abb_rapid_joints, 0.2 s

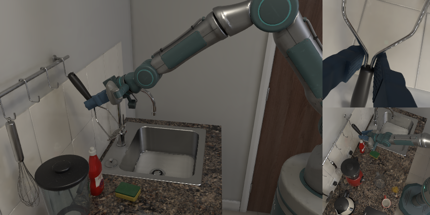R joints 4 32 96 0 -7 1, 812 -58 464, 85 -6 -52, 8 100 2, 19. Torso joints 450. Camera 414 743 873, 17 -88 -44, -98 -18 0
MoveAbsJ [4.2,31.6,96.0,0.0,-6.7,1.1], vmax, fine, tool0;
g_MoveTo 19.2;
Set_torso [450.0];

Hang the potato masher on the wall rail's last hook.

MoveAbsJ [4.5,33.7,97.5,-2.5,-16.5,3.3], vmax, fine, tool0;
g_MoveTo 0.3;
